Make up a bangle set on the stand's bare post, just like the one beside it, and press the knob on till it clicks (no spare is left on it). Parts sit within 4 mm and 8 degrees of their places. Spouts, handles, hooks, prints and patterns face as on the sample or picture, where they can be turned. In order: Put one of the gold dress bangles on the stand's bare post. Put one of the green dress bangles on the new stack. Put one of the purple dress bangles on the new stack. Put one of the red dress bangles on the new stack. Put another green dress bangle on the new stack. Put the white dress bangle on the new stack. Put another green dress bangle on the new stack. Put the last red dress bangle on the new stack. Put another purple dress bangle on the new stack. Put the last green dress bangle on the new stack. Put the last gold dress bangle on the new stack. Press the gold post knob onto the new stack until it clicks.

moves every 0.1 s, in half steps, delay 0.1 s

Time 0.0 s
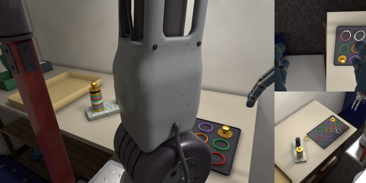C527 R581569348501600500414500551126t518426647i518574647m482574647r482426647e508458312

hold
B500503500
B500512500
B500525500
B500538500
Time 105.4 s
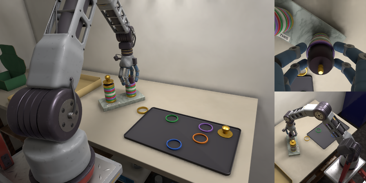C527 R479607493500600500553500585050t518467646i518533646m482533646r482467646e458489420

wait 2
R500484500t500498500i500503500m500502500r500498500
R500464500
R502430499i500502500r500498500
R508414492
R530428465
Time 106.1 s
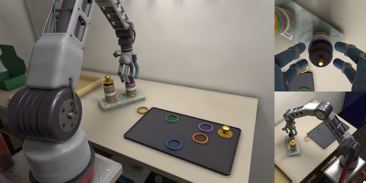C527 R479601493500600500553500585054t518465646i518535646m482534646r482466646e458486417

R556464434
R572498414
R573516412
R571530412
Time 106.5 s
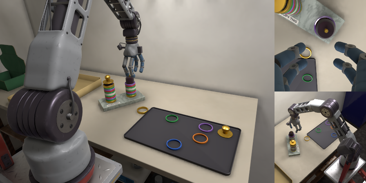C527 R490592480500600500553500585054t518465646i518535646m482534646r482465646e462478405

R570534415500500500500
R571540417
R569544418
R567546418
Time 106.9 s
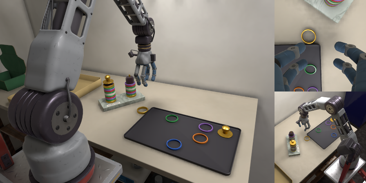C527 R505599463500600501553500585054t518465646i518535646m482534646r482465646e469477399

R567550418
R566554421
R565558424
R557556431
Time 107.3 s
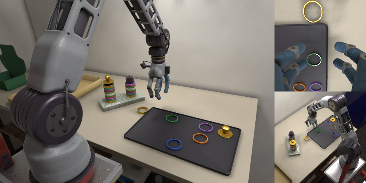C527 R518609447500600501553500585054t518465646i518535646m482534646r482465646e479479396

R551554441500500500500
R535544456
R523530473
R508514488
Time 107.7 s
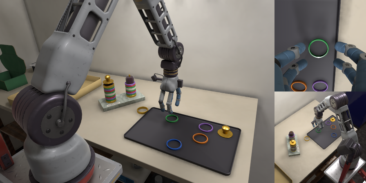C527 R527619437499600501553500585054t518465646i518535646m482534646r482465646e486482395

hold
hold
R501500502
hold
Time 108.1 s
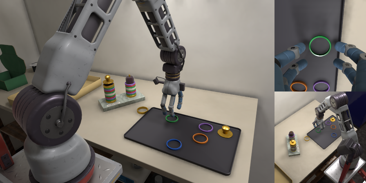C527 R528620435500600500553500585054t518465646i518535646m482534646r482465646e487483395

hold
R500508500
R499516498
R499530498
R499538498
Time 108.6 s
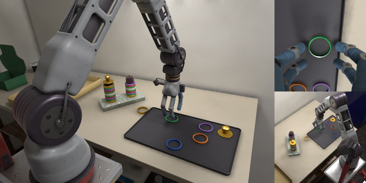C527 R528623435500600500553500585054t518465646i518535646m482534646r482465646e488484396

R500540500
R499532498
R500522500
R500514500
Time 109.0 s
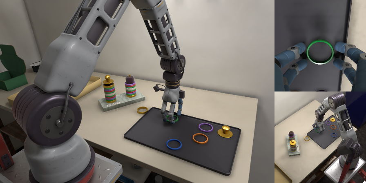C527 R528630435500600500553500585054t518465646i518535646m482534646r482465646e491488399

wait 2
Rt500503500i500497500m500497500r500503500
Rt500505500i500495500m500496500r500505500
hold
Rt500505500m500496500
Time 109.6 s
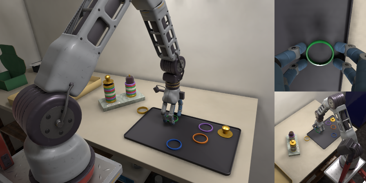C527 R528630435500600500553500585050t518468646i518533646m482533646r482466646e492488399

Rt500499500i500496500m500496500r500504500
Rt500499500i500500501m500501500r500504500
Rr500504500
Rt500505499i500496500m500496500
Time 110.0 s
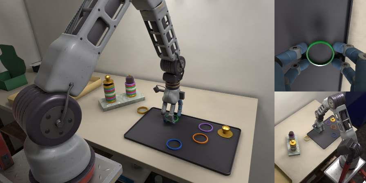C527 R528630435500600501553500585047t518468647i518531646m482531646r482469646e492488399

Ri500495499r500504499
hold
hold
R497502499r500503500
R497496499
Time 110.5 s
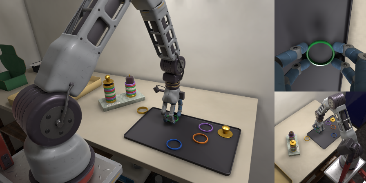C527 R528630435500600501553499585045t519470646i518531646m482530646r482471646e491488399

R498480501
R497460503
R490432513
R481412526
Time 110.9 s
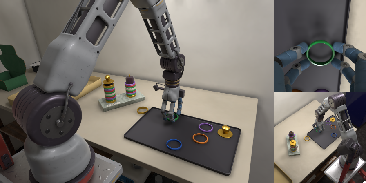C527 R527627435500600500553500585045t519470646i518531646m482530646r482471646e490486398

R469404540
R459410551
R449420559
R445430568
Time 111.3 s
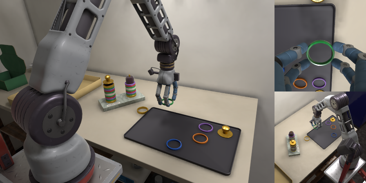C527 R520607444500600500553500585045t519470646i518531646m482530646r482471646e476476393

R442440573
R437446576
R434454579
R433460582
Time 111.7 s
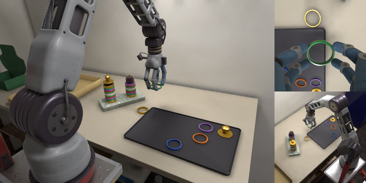C527 R508595458500600500553500585045t519470646i518531646m482530646r482471646e468474396

R434470583
R432474584500500500500
R428480586
R428486586
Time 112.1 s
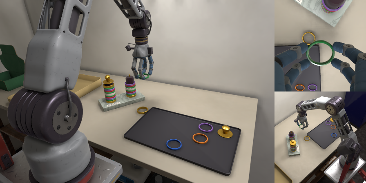C527 R495589475500600500553500585045t519470646i518531646m482530646r482471646e461476403

R434494579
R444500571
R457502552
R473502534
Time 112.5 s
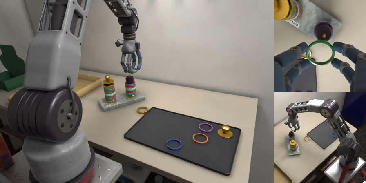C527 R483587488500600500553500585045t519470646i518531646m482530646r482471646e458480409

R487502515
hold
R500500500
hold
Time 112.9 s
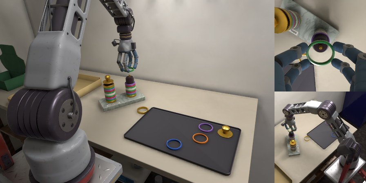C527 R479588493500600500553500585045t519470646i518531646m482530646r482471646e456482412

hold
R502506499
R502514499
R500528500
R500538500
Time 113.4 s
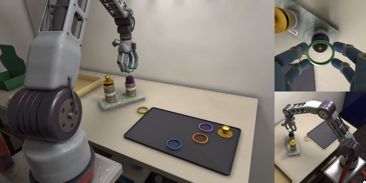C527 R479589493500600500553500585045t519470646i518531646m482530646r482471646e457482413

R500552500
R500558500
R500554500
R499544498
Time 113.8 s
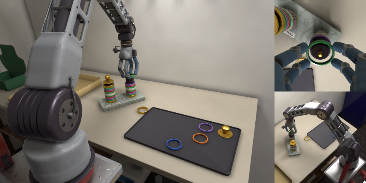C527 R479598493500600500553500585045t519470646i518531646m482530646r482471646e458485416

R500530500
R500518500
R500508500
hold
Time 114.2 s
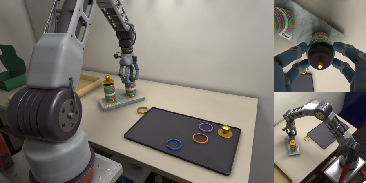C527 R479605493500600500553500585045t519470646i518531646m482530646r482471646e458488419

hold
Rt500502500i500497500r500502499
Rt500501500i500499500m500499500r500501500
Rt500499500i500501500m500501500r500499500
hold
Rt500499500i500501500m500501500r500499500
Rt500499500i500501500m500501500r500499500
Rt500499500i500501500m500502500r500499500
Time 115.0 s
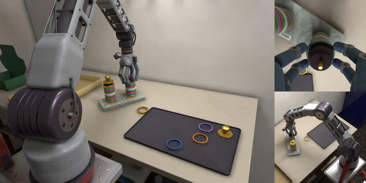C527 R479605493500600500553500585048t519469646i518532646m482531647r482470646e458488419

Ri500501500m500501500r500499500
Rm500501500r500498500
Rt500499500
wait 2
R500484500t500498500i500502500m500502500r500497500
R501466497
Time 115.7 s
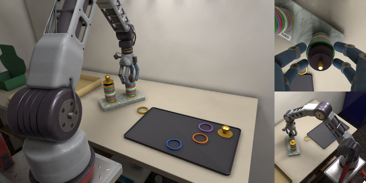C527 R479605493500600500553500585050t519467646i518533646m482533647r482468646e458488419

R506440489t500498500m500502500
R514432472
R525458441
R536502417
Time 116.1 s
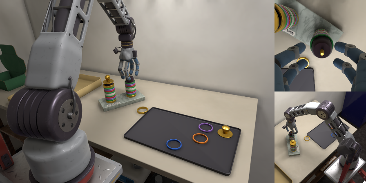C527 R480596490500600501553500585054t519465646i518535646m482534646r482465646e458483413

R541542408
R538560411
R535574419
R531578425
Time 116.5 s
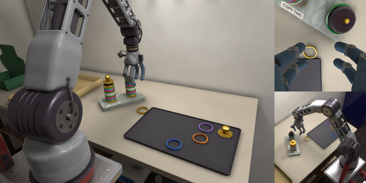C527 R489603471500600500553500585054t519465646i518535646m482535646r482465646e463478405

R527582438
R521576449
R515560465
R508538479
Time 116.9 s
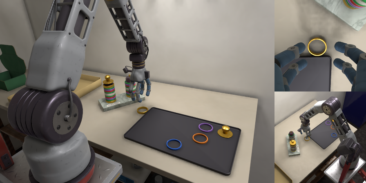C527 R494618460500600500553500585054t519465646i518535646m482535646r482465646e469482408

R503518492
R501506497
hold
hold
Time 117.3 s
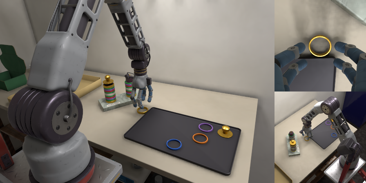C527 R495622458500600500553500585054t519465646i518535646m482535646r482465646e469483408

R500506500
R497516499
R497530499
R497538499
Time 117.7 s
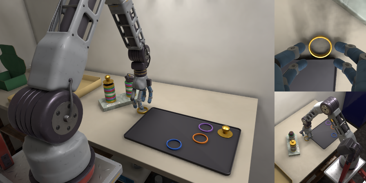C527 R495624458500600500553500585054t519465646i518535646m482535646r482465646e470484409

R500540500
R500532500
R500522500
R500514500
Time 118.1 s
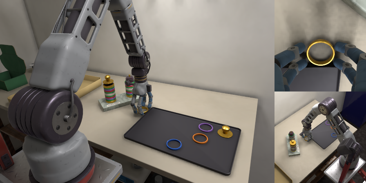C527 R494631458500600500553500585054t519465646i518535646m482535646r482465646e472488413

hold
hold
Rt500501501i500499501m500499501r500501501
Rt500505500i500496500m500496500r500504500
Rm500495500
